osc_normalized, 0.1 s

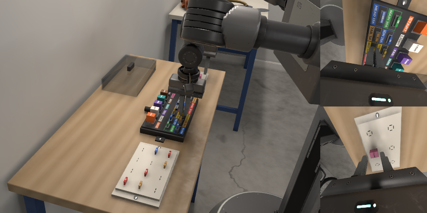R 369 -271 65, 0 0 -100, 96 -27 0, 38. L 446 18 47, 1 0 -100, 96 -26 1, 4. Camera 552 938 639, -2 -85 -53, -100 -1 7

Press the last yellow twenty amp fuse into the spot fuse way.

[0.000, 0.000, 0.000, 0.000, 0.000, 0.000, 0.32, 0.000, 0.000, 0.000, 0.000, 0.000, 0.000, 1.00]
